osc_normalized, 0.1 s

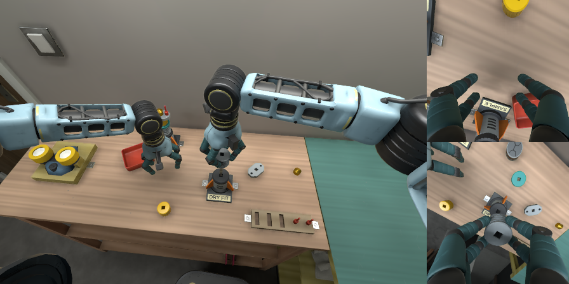R 429 37 1030, 0 0 -100, 61 -79 0, 22, tips 19 -19 130, 19 20 131, -19 21 130, -19 -21 130. L 448 231 905, 0 0 -100, -42 91 -1, 65, tips 18 40 131, 19 -41 131, -19 -40 131, -19 40 131. Base. Camera 128 13 1482, 60 9 -79, 15 -99 0

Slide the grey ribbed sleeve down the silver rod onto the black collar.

[-0.001, 0.000, -0.070, 0.000, 0.000, 0.000, 0.87, 0.000, 0.000, 0.000, 0.000, 0.000, 0.000, 0.000, 0.000, 0.000, 0.000, 0.000, 0.000, 0.000, 0.000, 0.000, 0.000, 0.000, 0.000, -0.09, 0.000, 0.018, 0.000, 0.000, -0.020, 0.000, 0.000, -0.020, 0.000, 0.000, 0.020, 0.000, 0.000, 0.000, 0.000]
